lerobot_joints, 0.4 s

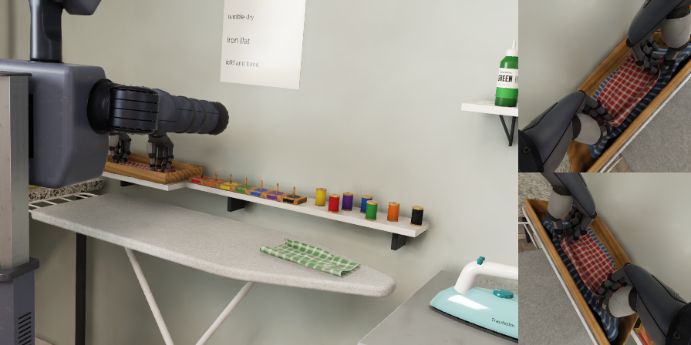R joints 83 10 -90 73 -122 64 -126, 636 51 1004, -7 1 -100, 96 28 -6, 3, tips 15 39 123, 21 57 125, 4 57 125, -13 57 122, -28 58 110. L joints 69 39 -64 76 68 -64 7, 667 209 1004, -7 1 -100, -89 45 7, 2, tips 15 -41 123, 21 -58 125, 4 -57 125, -13 -57 122, -29 -59 109. Torso joints 759. Base. Camera -1115 -972 1403, 92 34 -19, 36 -93 7
{"right_j1.pos": 83.3, "right_j2.pos": 10.0, "right_j3.pos": -89.7, "right_j4.pos": 73.3, "right_j5.pos": -121.6, "right_j6.pos": 64.4, "right_j7.pos": -125.9, "right_grip.pos": 3, "right_thumb_x.pos": 15.1, "right_thumb_y.pos": 39.3, "right_thumb_z.pos": 123.4, "right_index_x.pos": 21.4, "right_index_y.pos": 57.1, "right_index_z.pos": 125.4, "right_middle_x.pos": 4.4, "right_middle_y.pos": 56.9, "right_middle_z.pos": 124.8, "right_ring_x.pos": -12.6, "right_ring_y.pos": 56.7, "right_ring_z.pos": 121.6, "right_little_x.pos": -27.8, "right_little_y.pos": 58.4, "right_little_z.pos": 109.5, "left_j1.pos": 69.0, "left_j2.pos": 38.6, "left_j3.pos": -64.1, "left_j4.pos": 76.2, "left_j5.pos": 68.4, "left_j6.pos": -64.5, "left_j7.pos": 6.9, "left_grip.pos": 2, "left_thumb_x.pos": 15.0, "left_thumb_y.pos": -40.5, "left_thumb_z.pos": 122.9, "left_index_x.pos": 21.5, "left_index_y.pos": -58.4, "left_index_z.pos": 125.4, "left_middle_x.pos": 4.1, "left_middle_y.pos": -57.1, "left_middle_z.pos": 124.9, "left_ring_x.pos": -12.7, "left_ring_y.pos": -57.3, "left_ring_z.pos": 121.7, "left_little_x.pos": -28.5, "left_little_y.pos": -59.0, "left_little_z.pos": 109.4, "t1.pos": 758.9, "forward.pos": 0.0, "left.pos": 0.0, "turn_left.pos": 0.0}

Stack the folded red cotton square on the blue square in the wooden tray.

{"right_j1.pos": 83.3, "right_j2.pos": 10.0, "right_j3.pos": -89.6, "right_j4.pos": 73.2, "right_j5.pos": -121.6, "right_j6.pos": 64.4, "right_j7.pos": -126.0, "right_grip.pos": 13, "right_thumb_x.pos": 14.8, "right_thumb_y.pos": 33.2, "right_thumb_z.pos": 124.6, "right_index_x.pos": 20.9, "right_index_y.pos": 60.4, "right_index_z.pos": 125.2, "right_middle_x.pos": 4.4, "right_middle_y.pos": 60.9, "right_middle_z.pos": 125.0, "right_ring_x.pos": -12.6, "right_ring_y.pos": 61.0, "right_ring_z.pos": 121.6, "right_little_x.pos": -27.8, "right_little_y.pos": 62.7, "right_little_z.pos": 109.5, "left_j1.pos": 69.0, "left_j2.pos": 38.5, "left_j3.pos": -64.1, "left_j4.pos": 76.1, "left_j5.pos": 68.5, "left_j6.pos": -64.5, "left_j7.pos": 6.8, "left_grip.pos": 13, "left_thumb_x.pos": 14.8, "left_thumb_y.pos": -33.3, "left_thumb_z.pos": 124.9, "left_index_x.pos": 20.1, "left_index_y.pos": -60.1, "left_index_z.pos": 125.2, "left_middle_x.pos": 4.3, "left_middle_y.pos": -61.3, "left_middle_z.pos": 125.7, "left_ring_x.pos": -12.7, "left_ring_y.pos": -61.0, "left_ring_z.pos": 121.7, "left_little_x.pos": -28.0, "left_little_y.pos": -62.9, "left_little_z.pos": 109.4, "t1.pos": 758.9, "forward.pos": 0.1, "left.pos": 0.0, "turn_left.pos": 0.0}
